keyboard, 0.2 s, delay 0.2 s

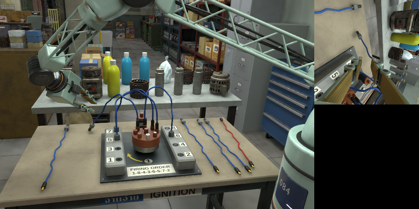R -304 446 1151, 33 65 69, 19 -76 62, 31. Base. Camera 655, 1 35 94, 100 -3 0

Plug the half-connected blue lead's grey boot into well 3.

> a18 f17 w15 k5 q3 l6
